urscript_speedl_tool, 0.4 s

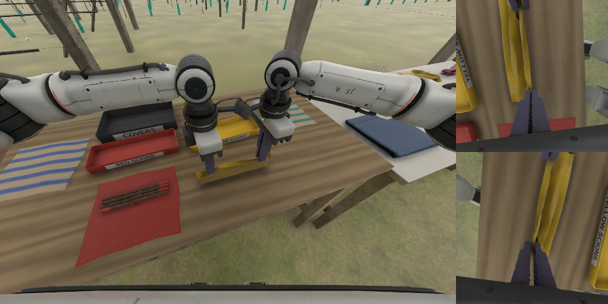R 107 377 314, 0 100 0, -33 0 94, 7. L -54 371 261, 0 100 0, 34 0 -94, 3. Base. Head 0 49. Camera 470, 0 75 66, 100 0 0

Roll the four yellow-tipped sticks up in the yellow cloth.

speedl(in_tool([0.001, 0.073, -0.024, 0.08, -0.01, 0.00]), a=5) # right
rq_move(245) # right
speedl(in_tool([-0.001, -0.075, -0.019, -0.07, 0.00, 0.00]), a=5) # left
rq_move(255) # left
set_base([0.000, 0.000, 0.000])
set_head([0.00, 0.00])
